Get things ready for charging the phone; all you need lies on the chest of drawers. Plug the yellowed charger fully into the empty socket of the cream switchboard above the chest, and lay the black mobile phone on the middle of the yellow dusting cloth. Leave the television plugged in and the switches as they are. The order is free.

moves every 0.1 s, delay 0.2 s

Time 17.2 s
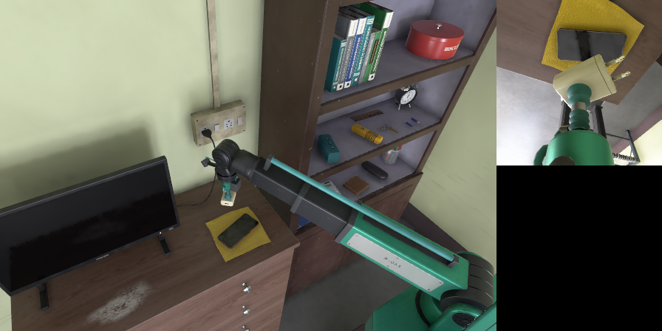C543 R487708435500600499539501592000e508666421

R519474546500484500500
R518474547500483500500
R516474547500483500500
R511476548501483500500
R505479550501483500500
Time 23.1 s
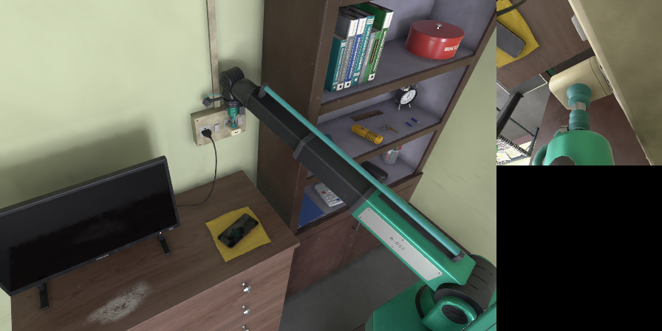C543 R489683498500600500475500597040e506642481

R507485489518500510500
R508487486523500513500
R509493485526500514500
R509497485527500515500
R508501486528500515500
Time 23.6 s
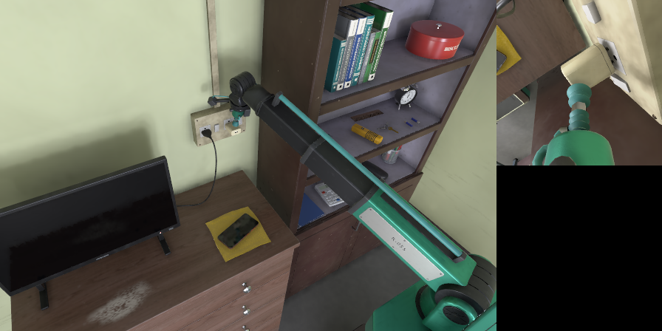C543 R492677492484594529478468592040e515640466

R507504488528500515500
R504506491528500515500
R503508494528500516500
R501511498528500516500
R500512500527500515500
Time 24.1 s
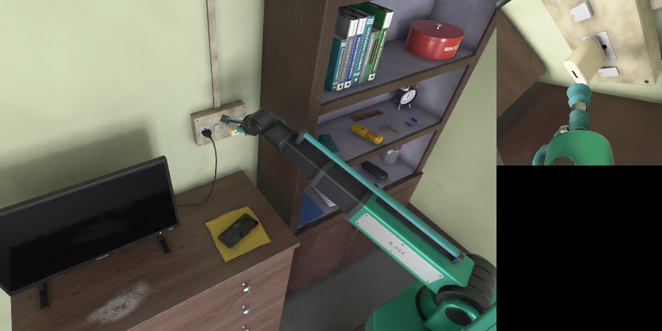C543 R495679486462560570494423563040e531655439

R498511503523500513500
R497508506518499510500
R496507507516500508500
R495507510514500507500
R492505513512500506500
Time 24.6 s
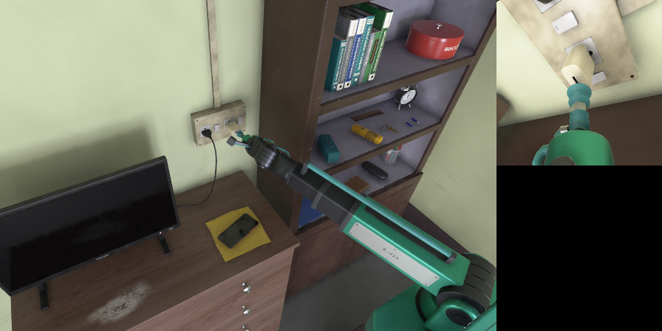C543 R495684487452516586515405526040e538678430

R494502511507500504500
R498501505503500502500
R501499500
hold
hold
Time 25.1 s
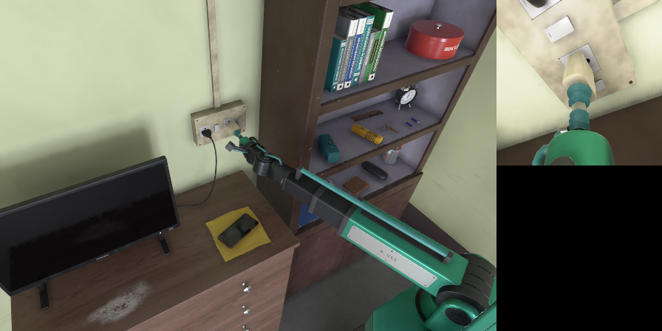C543 R492686491451500587522403512040e535688434

R499500502
R498500504
R497500505
R497500505
R497500505
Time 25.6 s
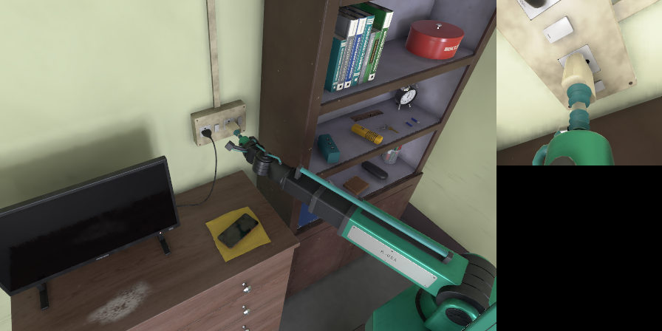C543 R492686492451500587522403512040e535688434

R497500506
R496500507
R496500507
R495500508
R494501510
